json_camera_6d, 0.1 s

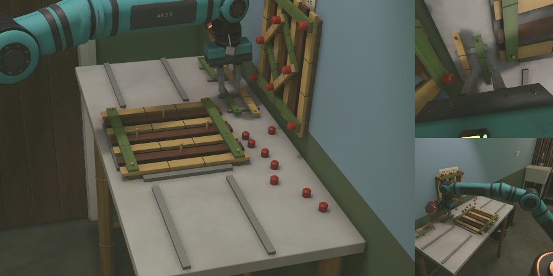R 56 -133 1764, 4 84 53, -96 19 -22, 29. Camera 853, 4 -85 -52
{"arm": {"position": [0.056, -0.133, 1.764], "rotation": [0.281, 0.502, -0.818, -0.959, 0.186, -0.215], "gripper": 0.029}}

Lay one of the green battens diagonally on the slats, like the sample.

{"arm": {"position": [0.056, -0.113, 1.777], "rotation": [0.281, 0.502, -0.818, -0.959, 0.186, -0.215], "gripper": 0.029}}
